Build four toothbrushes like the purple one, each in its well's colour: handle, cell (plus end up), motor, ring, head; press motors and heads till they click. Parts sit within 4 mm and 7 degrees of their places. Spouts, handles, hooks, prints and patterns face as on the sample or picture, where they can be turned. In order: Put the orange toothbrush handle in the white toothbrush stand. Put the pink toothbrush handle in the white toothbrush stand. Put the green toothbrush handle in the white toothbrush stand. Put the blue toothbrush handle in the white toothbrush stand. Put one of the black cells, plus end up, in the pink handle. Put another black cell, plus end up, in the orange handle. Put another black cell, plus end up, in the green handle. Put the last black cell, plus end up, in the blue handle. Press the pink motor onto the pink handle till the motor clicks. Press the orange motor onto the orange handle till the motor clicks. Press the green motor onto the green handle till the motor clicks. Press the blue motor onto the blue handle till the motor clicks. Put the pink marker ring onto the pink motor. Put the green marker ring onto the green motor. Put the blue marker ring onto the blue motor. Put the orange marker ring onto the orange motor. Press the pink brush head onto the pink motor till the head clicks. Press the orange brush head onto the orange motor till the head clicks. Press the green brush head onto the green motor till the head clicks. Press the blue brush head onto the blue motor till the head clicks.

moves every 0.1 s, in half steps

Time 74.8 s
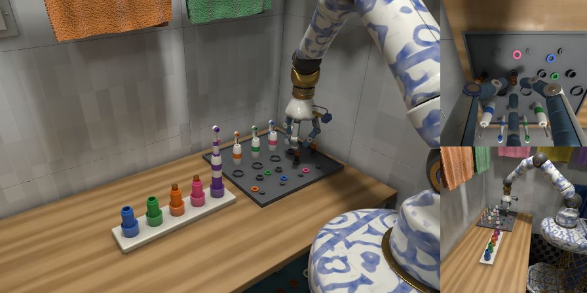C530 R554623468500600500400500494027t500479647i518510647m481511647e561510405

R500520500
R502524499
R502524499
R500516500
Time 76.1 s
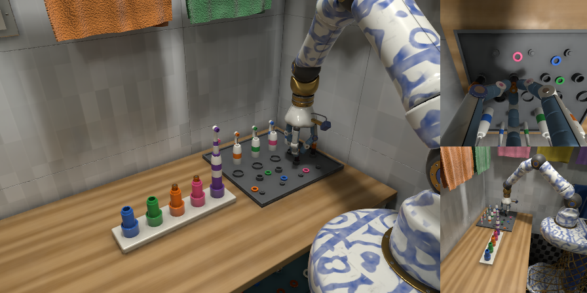C530 R555628468500600500400500494012t500486647i512507648m488507648e561512407

Rt500504497i494497496m506497496
Rt500508495i489494493m511494493
Rt500511494i485492491m514492491
R500498500
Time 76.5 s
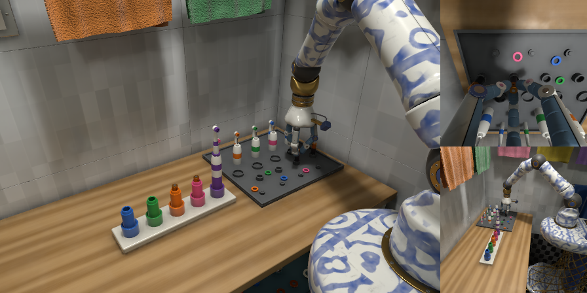C530 R555628468500600500400500494009t500487646i511506646m489506646e561513407

R500488500
R500476500
R495464495
R484456488
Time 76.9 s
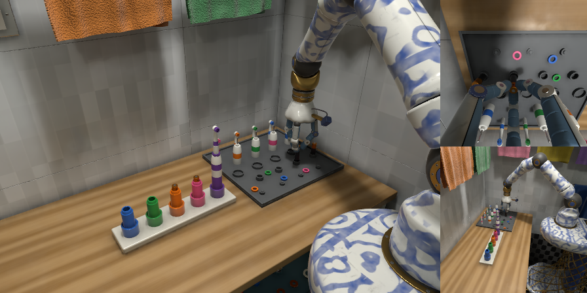C530 R554623468500600500400500494009t500487646i511506646m489506646e561510405

R464458471
R446464454
R435472437
R432478426
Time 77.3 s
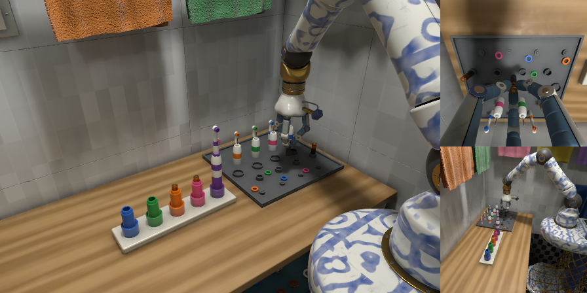C530 R544616458500600501400500494009t500487646i511506646m489506646e558502396

R431482419
R433484420
R436486418e477476445
R438486417
